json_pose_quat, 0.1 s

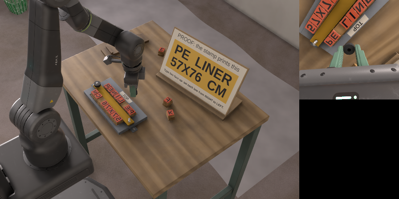R 434 8 89, 1 0 -100, 66 75 1, 27. Base. Camera -72 -790 1114, 39 53 -75, 81 -59 0
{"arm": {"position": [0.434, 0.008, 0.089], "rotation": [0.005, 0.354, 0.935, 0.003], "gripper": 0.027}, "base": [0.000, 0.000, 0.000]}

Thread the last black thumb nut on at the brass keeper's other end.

{"arm": {"position": [0.391, -0.028, 0.084], "rotation": [0.003, 0.235, 0.972, 0.000], "gripper": 0.019}}
